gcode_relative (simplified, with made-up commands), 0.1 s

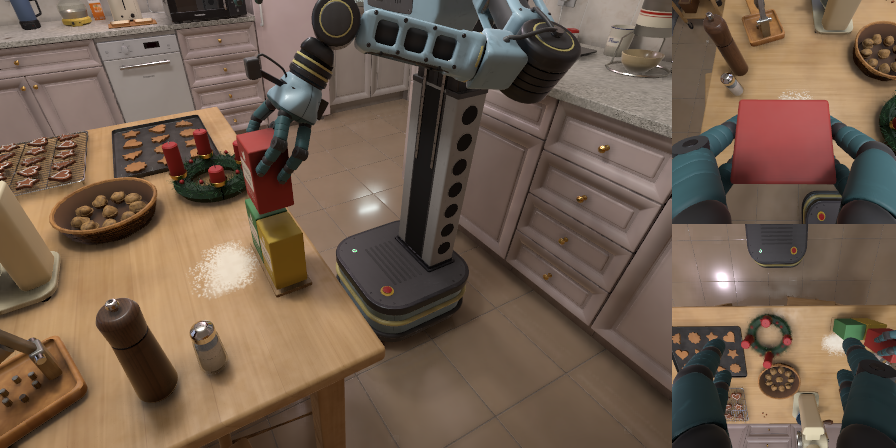R 485 48 426, 0 0 -100, 0 100 0, 112, tips 19 -66 131, 19 66 131, -19 66 131, -19 -66 131. L 558 352 232, 58 0 -81, 0 -100 0, 66, tips 19 41 131, 19 -42 131, -19 -41 131, -19 41 131. Camera 689 881 510, -34 -72 -61, -90 44 -3

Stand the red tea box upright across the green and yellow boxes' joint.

T2 G91 G1 X-0.6 Y-0.5 Z-0.8 A0.0 B0.0 C0.0 S51.5
